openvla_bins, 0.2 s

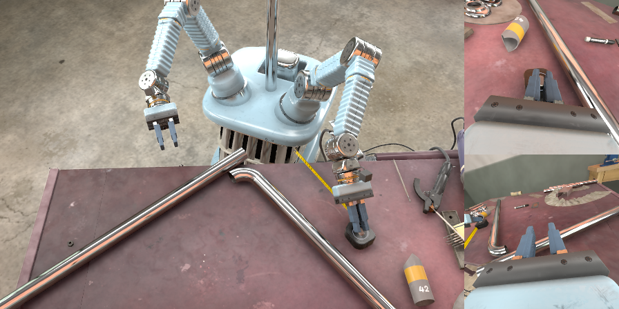R -184 -33 1355, 27 83 -48, -96 24 -12, 28. L 347 197 1268, 21 97 -12, -98 20 -9, 13. Camera 1202, -5 -60 -80

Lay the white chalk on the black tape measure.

128 128 128 128 128 128 77 128 128 128 128 128 128 80
